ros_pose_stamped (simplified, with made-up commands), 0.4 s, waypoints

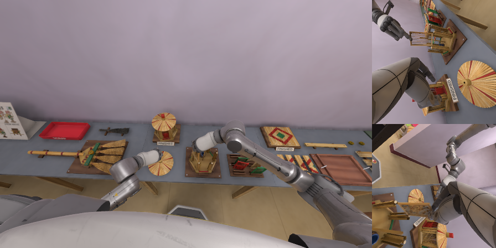R 462 3 258, 39 36 -85, -61 79 6, 0, tips 17 42 134, 17 60 135, 7 49 68, -11 47 60. L 420 240 185, 61 27 -74, -40 92 0, 25, tips 14 -22 134, 16 -80 135, 7 -47 80, -11 -43 71. Base. Camera 129 11 856, 62 9 -78, 14 -99 0
right_pose: {position: {x: 0.4621, y: 0.0028, z: 0.2581}, orientation: {x: -0.300, y: 0.913, z: 0.114, w: 0.252}}
right_gripper: {position: 0.0000}
right_thumb: {thumb_x: 0.0171, thumb_y: 0.0417, thumb_z: 0.1340}
right_index: {index_x: 0.0175, index_y: 0.0601, index_z: 0.1348}
right_middle: {middle_x: 0.0071, middle_y: 0.0486, middle_z: 0.0676}
right_ring: {ring_x: -0.0108, ring_y: 0.0467, ring_z: 0.0605}
left_pose: {position: {x: 0.4198, y: 0.2399, z: 0.1851}, orientation: {x: -0.193, y: 0.914, z: 0.071, w: 0.350}}
left_gripper: {position: 0.0249}
left_thumb: {thumb_x: 0.0139, thumb_y: -0.0222, thumb_z: 0.1339}
left_index: {index_x: 0.0162, index_y: -0.0800, index_z: 0.1354}
left_middle: {middle_x: 0.0071, middle_y: -0.0467, middle_z: 0.0797}
left_ring: {ring_x: -0.0105, ring_y: -0.0434, ring_z: 0.0714}
base: {forward: 0.0000, left: 0.0000, turn_left: 0.000}

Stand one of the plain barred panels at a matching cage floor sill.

right_pose: {position: {x: 0.4501, y: -0.0028, z: 0.1998}, orientation: {x: -0.300, y: 0.894, z: 0.120, w: 0.309}}
right_thumb: {thumb_x: 0.0179, thumb_y: 0.0534, thumb_z: 0.1300}
right_index: {index_x: 0.0192, index_y: 0.0493, index_z: 0.1306}
right_middle: {middle_x: 0.0070, middle_y: 0.0486, middle_z: 0.0674}
right_ring: {ring_x: -0.0108, ring_y: 0.0460, ring_z: 0.0606}
left_pose: {position: {x: 0.4195, y: 0.2399, z: 0.1850}, orientation: {x: -0.193, y: 0.914, z: 0.071, w: 0.350}}
left_gripper: {position: 0.0250}
left_thumb: {thumb_x: 0.0136, thumb_y: -0.0222, thumb_z: 0.1338}
left_index: {index_x: 0.0162, index_y: -0.0795, index_z: 0.1354}
left_middle: {middle_x: 0.0071, middle_y: -0.0467, middle_z: 0.0799}
left_ring: {ring_x: -0.0105, ring_y: -0.0432, ring_z: 0.0707}
base: {forward: 0.0001, left: -0.0001, turn_left: 0.000}
